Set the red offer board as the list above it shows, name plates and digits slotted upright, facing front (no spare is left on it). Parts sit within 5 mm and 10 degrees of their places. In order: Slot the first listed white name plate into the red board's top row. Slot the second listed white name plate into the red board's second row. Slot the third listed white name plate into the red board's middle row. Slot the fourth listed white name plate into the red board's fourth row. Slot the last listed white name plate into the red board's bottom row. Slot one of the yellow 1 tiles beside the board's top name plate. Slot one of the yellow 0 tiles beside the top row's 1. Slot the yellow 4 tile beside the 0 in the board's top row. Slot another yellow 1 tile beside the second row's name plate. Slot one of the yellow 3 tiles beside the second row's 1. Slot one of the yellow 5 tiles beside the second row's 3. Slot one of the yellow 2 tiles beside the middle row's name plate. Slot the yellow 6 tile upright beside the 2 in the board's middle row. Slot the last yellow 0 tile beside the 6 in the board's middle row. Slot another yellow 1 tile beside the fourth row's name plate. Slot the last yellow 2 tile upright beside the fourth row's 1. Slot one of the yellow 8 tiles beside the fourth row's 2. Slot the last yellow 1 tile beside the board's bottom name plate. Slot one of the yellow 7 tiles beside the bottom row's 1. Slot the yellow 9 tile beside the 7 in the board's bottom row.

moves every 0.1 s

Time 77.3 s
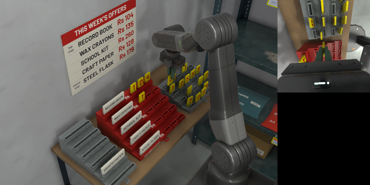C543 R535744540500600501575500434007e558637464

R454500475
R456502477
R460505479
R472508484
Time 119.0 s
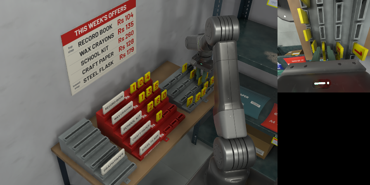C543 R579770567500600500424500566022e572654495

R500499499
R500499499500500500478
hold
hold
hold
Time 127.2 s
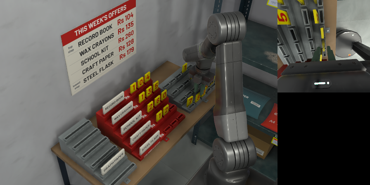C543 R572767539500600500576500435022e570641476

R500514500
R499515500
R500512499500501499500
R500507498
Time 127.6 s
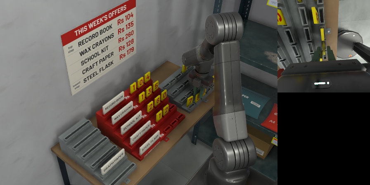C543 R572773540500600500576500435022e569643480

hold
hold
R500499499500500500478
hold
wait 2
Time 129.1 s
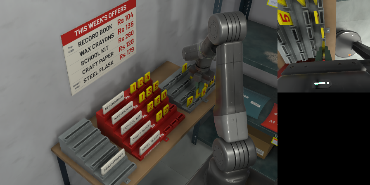C543 R572763540500600500575500434007e570639473

R476465484
R465477479
R459490476
R457500475
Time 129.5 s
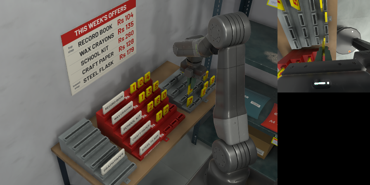C543 R558752532501600500575500434007e567634461

R458507475500499501500
R462514477
R468519480
R479518487
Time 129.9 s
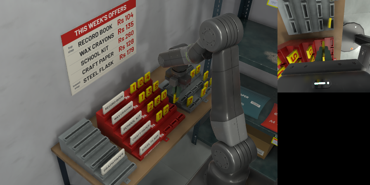C543 R541758522500600501576500435007e560634459

R490514494
R497507498
hold
hold
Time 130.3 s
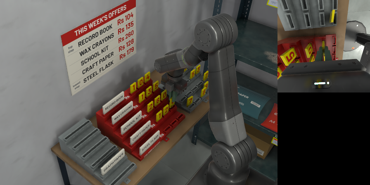C543 R538762521500600500576500435007e558635460

hold
hold
R501500499
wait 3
R501503500500501500500
R501507500
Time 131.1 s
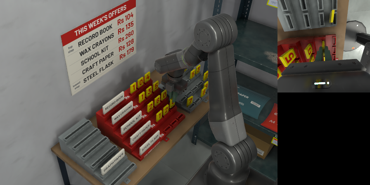C543 R539763521500600500575500434007e557636461

R501510499
R500510499
R500508499
R500504499500500500515
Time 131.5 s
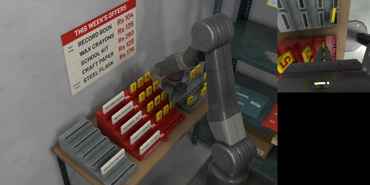C543 R539767521500600500575500434007e556637463

hold
hold
hold
hold
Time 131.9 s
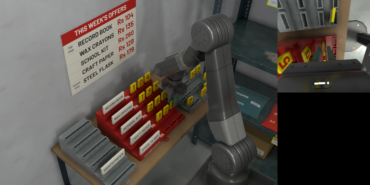C543 R539767521500600500575500434022e556637464

hold
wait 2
R501491500
R501482502
R504472511
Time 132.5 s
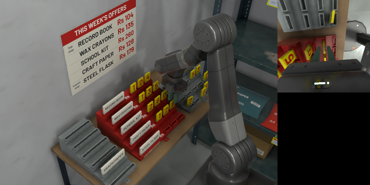C543 R539762522500600500575500434022e557636462

R508466522
R512470535
R515479544
R517487549
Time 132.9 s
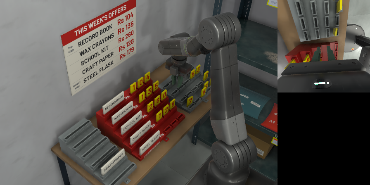C543 R544751535500600500575500434022e561636464

R517492550500499500500
R517496551
R517499551
R518502550
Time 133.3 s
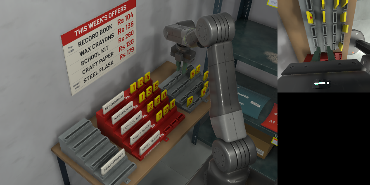C543 R552749561500600499576500435022e562644479

R517504550
R516507548
R515510543501499500500
R511511530
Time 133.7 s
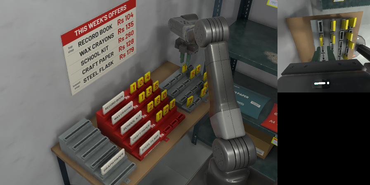C543 R559753581500600500576500435022e563656495

R506509517
R502504506
hold
R500499499
hold
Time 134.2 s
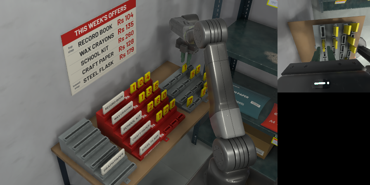C543 R560755584500600500576500435022e564660499

R500501499
R500508498500501500500
R500514498500502499500
R499515499
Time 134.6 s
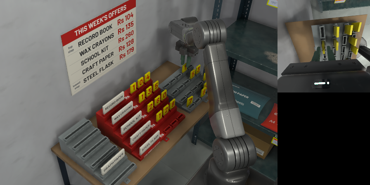C543 R560760584501600500575499434022e563661500

R499512499
R500506498
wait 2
R500499499500500500478
hold
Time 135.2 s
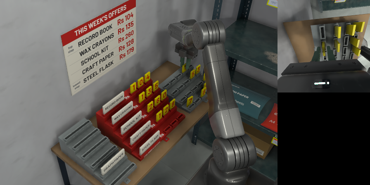C543 R560762584501600500575499434022e563662501

hold
hold
hold
hold
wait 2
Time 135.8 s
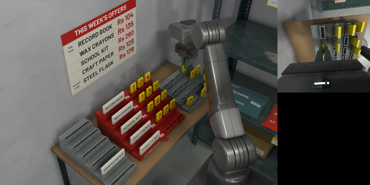C543 R560762584501600500575499434007e563662501

R500491499
R500482497
R497471486
R493465474
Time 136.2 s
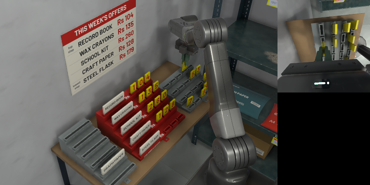C543 R560756582501600500575499434007e563658498

R489469461
R486480453
R484488448
R484492447
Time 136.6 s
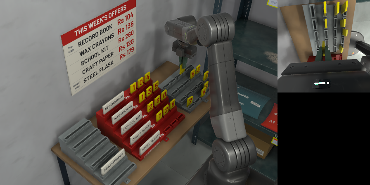C543 R553746560501600500575500434007e563645481

R484496446
R484499446
R484502446
R484503447
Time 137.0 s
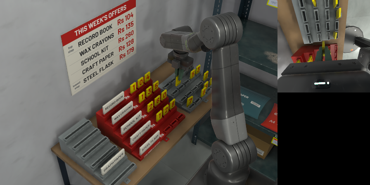C543 R545746537501600500575500434007e563636465

R485506447
R485508447
R485510447
R485513448
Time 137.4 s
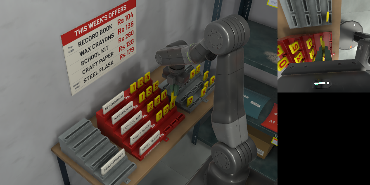C543 R539749517501600500575500434007e563631451

R485517450
R485522453
R488529459500500501500
R491533468
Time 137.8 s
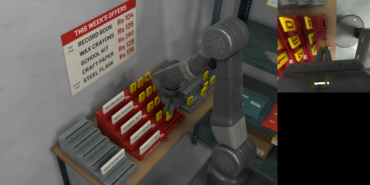C543 R532761496501600501575500434007e561630445

R495529482
R498521494
R500510499
R501503500
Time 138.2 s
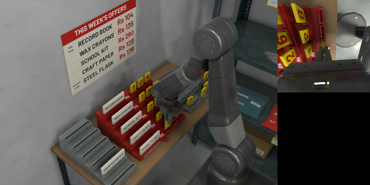C543 R531769493500600500575500434007e554632448

hold
hold
R500503500
R501507500
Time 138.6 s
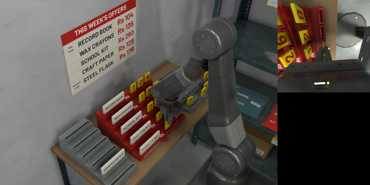C543 R531770493500600500575500434007e554633449

R501510500
R501510500
R500507500
R500504500500500500515
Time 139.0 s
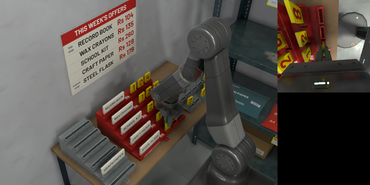C543 R531774493500600500575500434007e551634452

hold
hold
hold
hold
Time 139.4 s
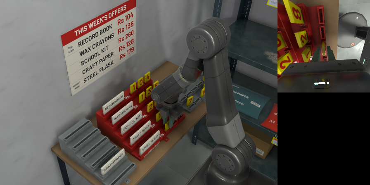C543 R531774493500600500575500434022e551635452

hold
hold
hold
R500498499
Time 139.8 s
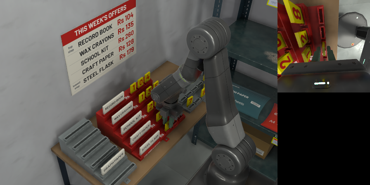C543 R531774493500600500575500434022e551635452

R500493499
R502486501
R508477509
R515472519500501500500
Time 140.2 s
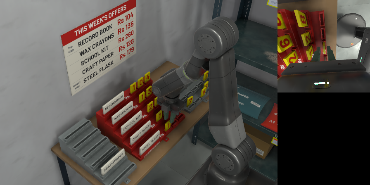C543 R534767496500600500575500434022e555632449

R522477528500503500500
R526485535500504500500
R529492539500505500500
R530497540500505500500
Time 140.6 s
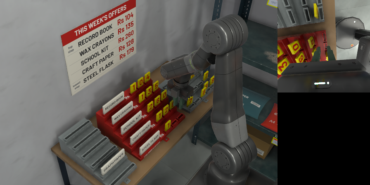C543 R545761511499600500571500429022e562632452

R530502540500505499500
R529505540501504499500
R528509537501504499500
R525511533501504500500
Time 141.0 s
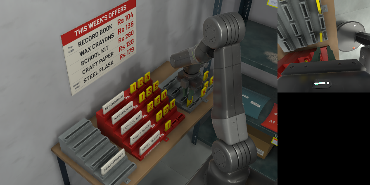C543 R557763526500600500566500425022e564636465

R517511523
R509510512
R503505504
R501501500
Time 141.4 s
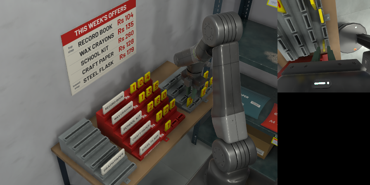C543 R562767533500600500565500424022e565639472

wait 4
R499499499
hold
hold
hold
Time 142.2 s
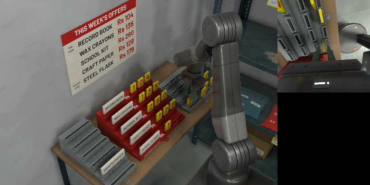C543 R562767533500600500565500424022e565639472

R500508498499501500500
R500515498
R500516499
R500512499
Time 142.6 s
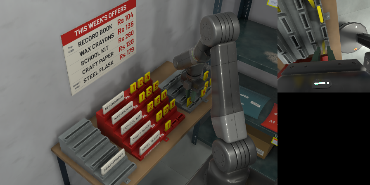C543 R561771533500600499564500423022e564641476

R500507499
hold
hold
R500499498500500500478
hold
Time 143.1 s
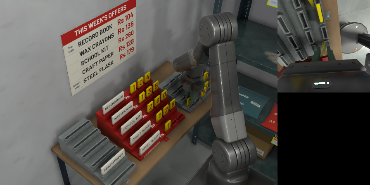C543 R561774533500600499564500423022e563642477

R500499499
hold
hold
hold
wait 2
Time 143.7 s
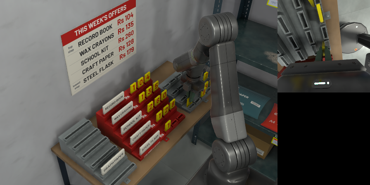C543 R561774533500600499564500423007e563642477

R501492499
R500483498
R496470493501499500500
R491462485501498500500
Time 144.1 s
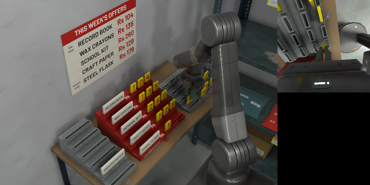C543 R561767532500600500565500424007e565639471

R482469473500496500500
R475483462499495500500
R471498458500494500500
R470508458500494500500
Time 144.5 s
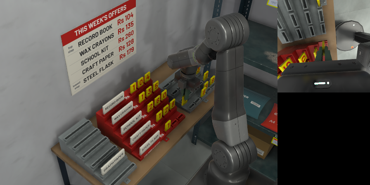C543 R551759518500600500570500429007e564633456

R472517460499495500500
R476520465499495501500
R484519476500497501500
R492515487
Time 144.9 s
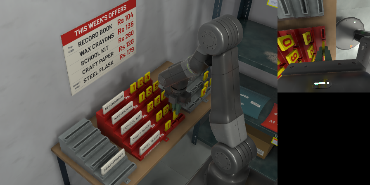C543 R540767504500600500575500434007e559633453

R497508494
hold
R500500500500499500500
hold
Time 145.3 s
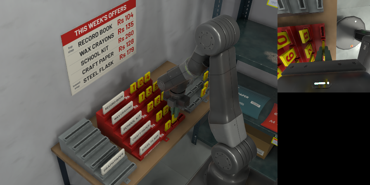C543 R540769502500600500575500434007e557633454

R500500500500500500500
R501499499
hold
R500501499
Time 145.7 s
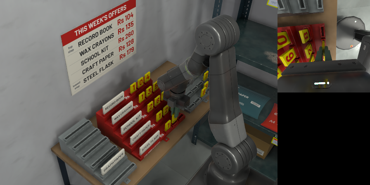C543 R540769502500600500575500434007e557633454

R500505499
R501508499
R501510499
R501509499
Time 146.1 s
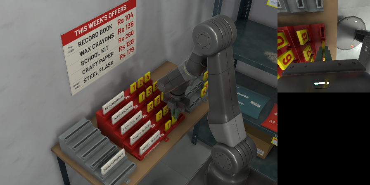C543 R540772502500600500575500434007e555635457

R500506500
R500502500500500500515
hold
hold
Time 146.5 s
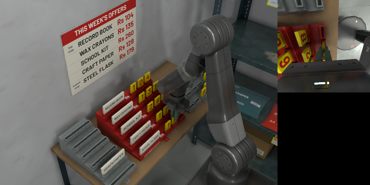C543 R540774502500600500575500434007e554636458

hold
hold
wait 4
R501500499
hold
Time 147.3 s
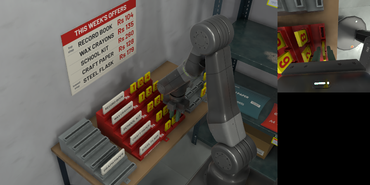C543 R540774502500600500575500434022e554636458

hold
hold
R501493500
R502485502
R509478510
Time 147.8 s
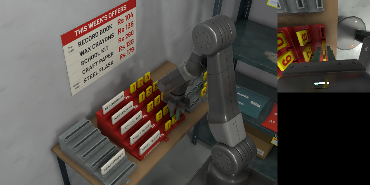C543 R540771503500600500575500434022e556634456

R517475520
R524478530
R528485536500499500500
R530491539
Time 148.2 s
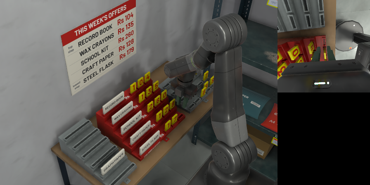C543 R550762515499600500575500434022e563633457

R531495539
R531498539
R531499539
R531501539
